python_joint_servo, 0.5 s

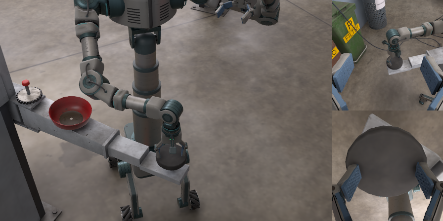R joints 57 10 -66 70 -127 93 62, 534 -34 844, 1 0 -100, -19 -98 0, 83. L joints 16 65 27 139 -73 64 -8, 358 232 1289, 57 -76 -31, -82 -56 -13, 96. Torso joints 416. Camera 1526 -333 1985, -72 20 -66, 28 96 0
right.servo_j([1.002, 0.180, -1.149, 1.217, -2.217, 1.617, 1.081])
right.gripper.move(0.083)
left.servo_j([0.276, 1.133, 0.473, 2.423, -1.274, 1.122, -0.132])
left.gripper.move(0.096)
torso.move(0.416)

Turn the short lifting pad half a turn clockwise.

right.servo_j([0.899, 0.137, -0.996, 1.208, -2.374, 1.669, 1.960])
right.gripper.move(0.079)
left.servo_j([0.286, 1.142, 0.460, 2.416, -1.272, 1.115, -0.134])
torso.move(0.415)
